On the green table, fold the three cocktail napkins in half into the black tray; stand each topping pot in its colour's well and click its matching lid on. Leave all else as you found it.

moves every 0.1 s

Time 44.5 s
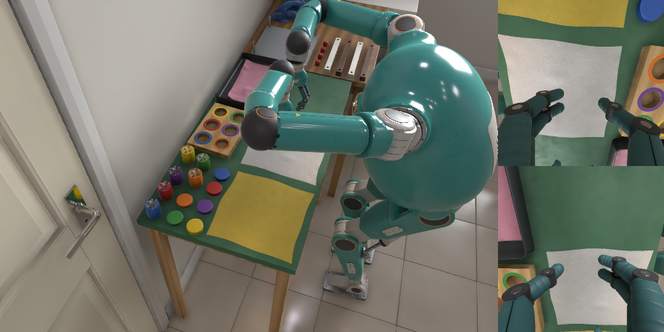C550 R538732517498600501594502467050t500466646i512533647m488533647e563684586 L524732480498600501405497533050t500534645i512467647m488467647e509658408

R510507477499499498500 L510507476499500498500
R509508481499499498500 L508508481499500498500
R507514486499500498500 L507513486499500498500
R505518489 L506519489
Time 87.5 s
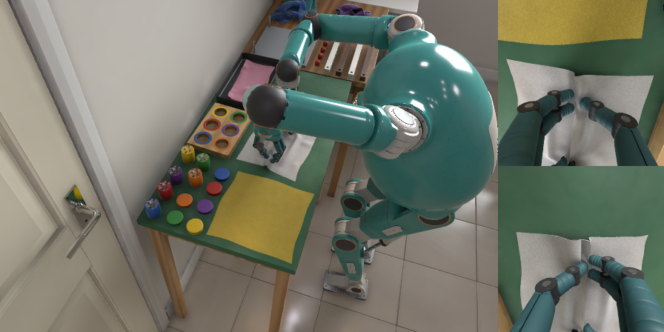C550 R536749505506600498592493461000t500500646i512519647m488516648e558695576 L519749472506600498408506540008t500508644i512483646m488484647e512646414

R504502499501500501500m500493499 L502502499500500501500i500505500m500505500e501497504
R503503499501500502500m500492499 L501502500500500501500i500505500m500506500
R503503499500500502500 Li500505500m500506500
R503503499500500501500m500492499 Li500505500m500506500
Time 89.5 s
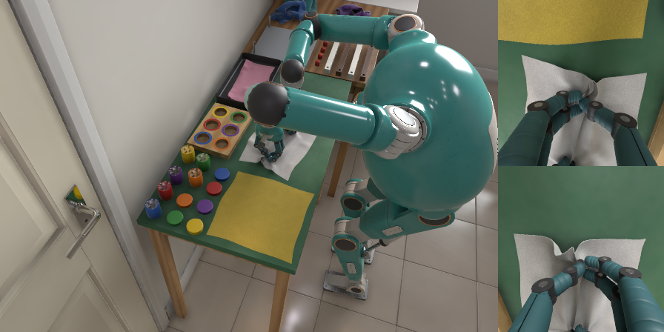C550 R537748505503600499592496460000t500498646i512513645m488510648e558695576 L519748472504600499408505540000t500505643i512494645m488497645e513645414

R501495501501500501500 L500495499500500501500t500474483i500522488
R500493501 L500493499500500501500
R500492501 L500492499500500502500
R500490501501500501500 L500491499
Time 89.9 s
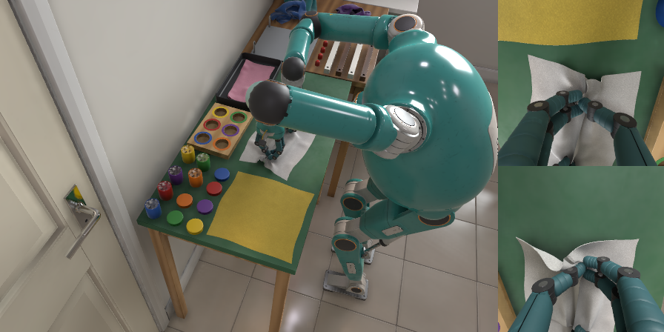C550 R537746505502600499592498460000t500498645i512511645m488509647e558694576 L519746472503600499408503540000t500505643i512494645m488497645e513643413

R500489501 L500490499500500502500
R499491501500500501500 L500491498
R500493501500500501500 L500493498501500501500
R500495501 L500495499
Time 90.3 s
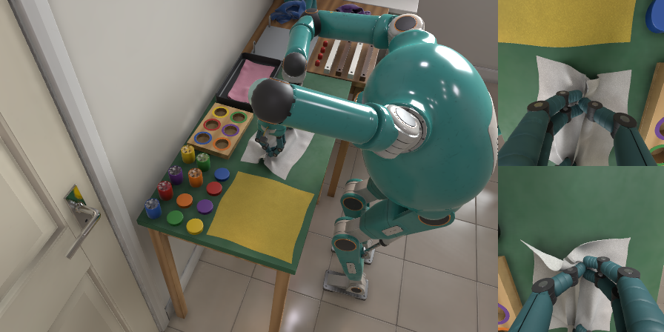C550 R537742505500600500592500460000t500498645i512511645m488509647e557691576 L520742472501600500409500540000t500505643i512494645m488497645e515641411

R500496501 L500496500500499501500
hold
Lt500475483
hold
hold
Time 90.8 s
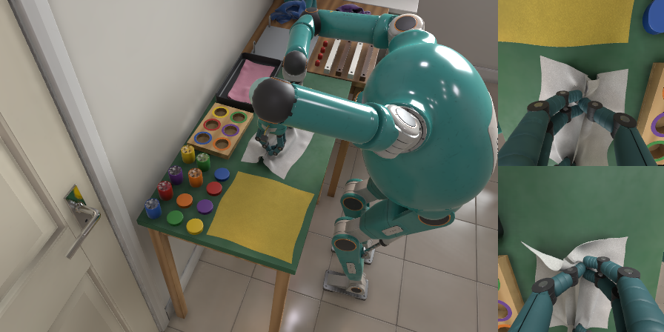C550 R537741505500600500592500460000t500498645i512511645m488509647e557691576 L520741472500600500408500540000t500505643i512494645m488497645e515640411

R500495501 L500495499500501500500
R499489500500501500500 L501490499500502500500
R499486500501502500500 L501486499500502500500
R499485500501502500500 L501485500499502500500
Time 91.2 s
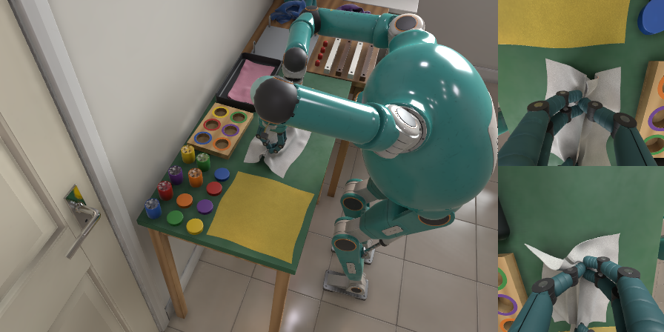C550 R536737505500600500591500459000t500498645i512511645m488509647e557689576 L520737472500600501409500542000t500505643i512494645m488498645e516638409

R499484500500502500500 L500484500499502500500
R499482501500502500500 L500483501500502500500
R499480502 L500480502e507489496
R499478502500499500500e500478503 L501478502500499500500
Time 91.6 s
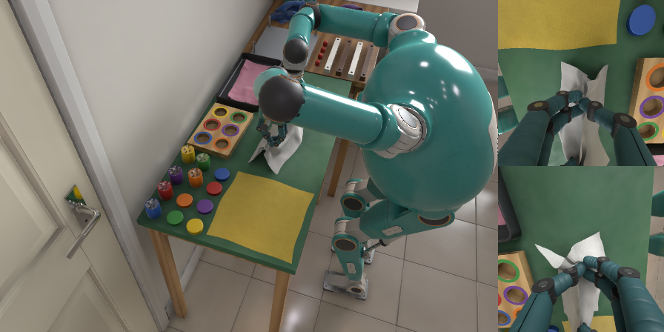C550 R536729505500600500590500457000t500498645i512511645m488509647e556684576 L520729472500600500410499544000t500505643i512494645m488498645e519635407

R499477505500498500500e501471504 L501476504500497500500
R499476507500498500500e503476506 L501477505500497500500
R499479508500498500500 L501479507500498500500
R499482510500497500500 L501482509499498500500
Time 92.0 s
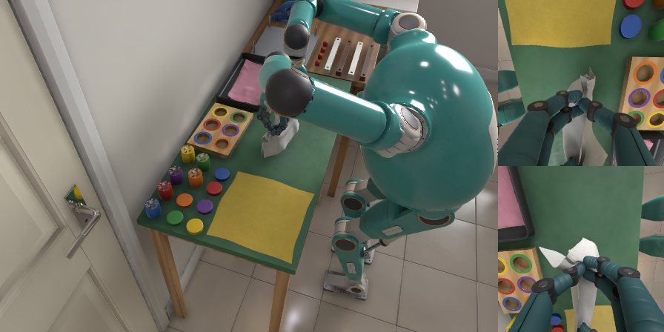C550 R536719507500600500591500459000t500498645i512511645m488509647e557674578 L521719475499600501409499541000t500505643i512494645m488499644e522630406

R499486513 L501486512499498500500
R499489517500498500500 L502489516500498500500
R500491522501498501500e513487517 L502490521501498501500
R500491526501498501500e517480519 L502491525501498501500
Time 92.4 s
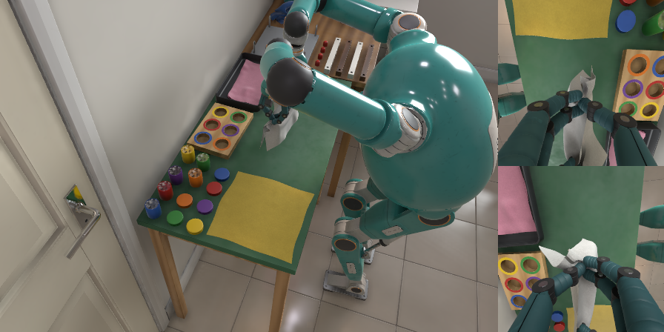C550 R535714515499600500593501463000t500498645i512511645m488509647e561670583 L522714482499600501407499538000t500505643i512494645m488499644e522628412

R499491529501498501500e519487521 L502492528500498501500
R499493530500498501500e520495521 L501493531500498501500
R499495532500498501500e521498521 L501495532501498501500
R498496532500498501500e522499521 L501496532501498501500
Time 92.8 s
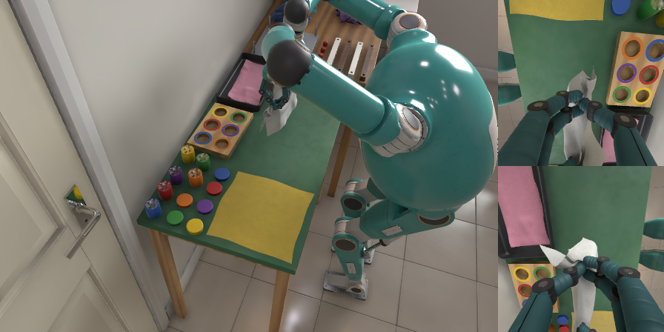C550 R535710528497600501594503465000t500498645i512511645m488509647e570666593 L522710495497600501406497535000t500505643i512494645m488499644e522626425

R499497531e521499518 L501497531
R499497530501499501500 L501498529501499501500
R499499529 L500499528
R499500528 L500499528
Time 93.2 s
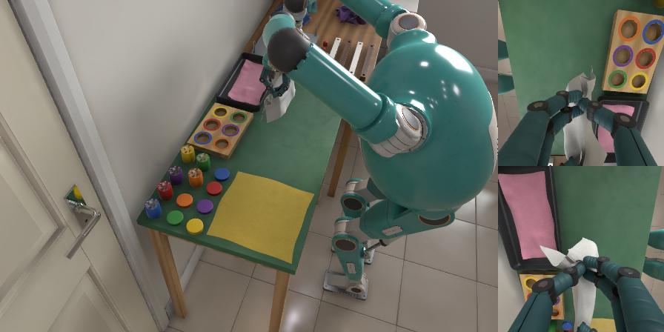C550 R535709542497600501594504467000t500498645i512511645m488509647e579666600 L523709508496600501406496533000t500505643i512494645m488499644e523626437

R499499529501500501500 L500499529
R500499529 L500500528500499501500
R500499528500500501500 L500500528
R499500527500500501500 L499500527501500501500
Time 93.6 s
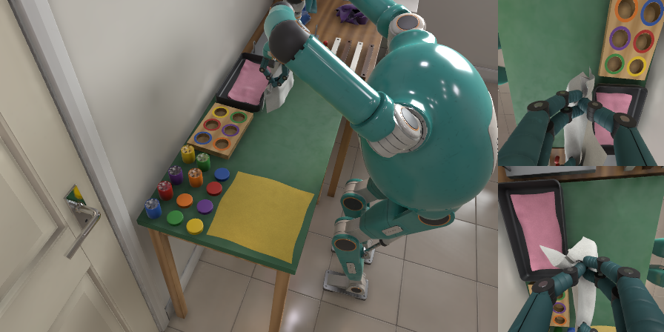C550 R535709554495600502594505467000t500498645i512511645m488509647e588666606 L523709520495600501406495533000t500505643i512494645m488499644e525629449

R498500526 L498500526
R498499525501500501500 L498500524
R497499524 L497500523500500501500
R496500522 L497500522
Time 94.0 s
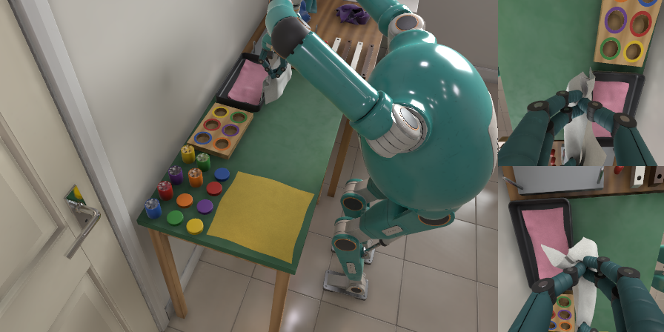C550 R534709565494600502594506467000t500498645i512511645m488509647e595666609 L522709531494600502406494533000t500505643i512494645m488499644e527633458

R496501521500500501500 L496500521501500501500
R495500519 L495500519
R494500517501500501500 L494501517
R493502516e503498501 L492502516500500501500
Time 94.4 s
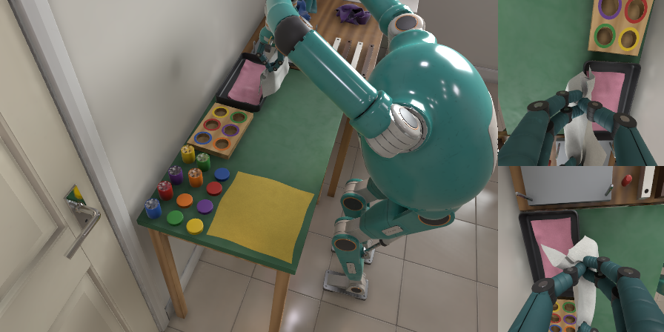C550 R532709574493600502594507467000t500498645i512511645m488509647e598666610 L520709540494600502406493533000t500505643i512494645m488499644e529637466

R492503515e503498501 L492503514e507506513
R492502514500500501500 L492503513501500501500e506505511
R493502512 L492502512e504507510
R494503510501500501500 L494503509500500501500e502509508
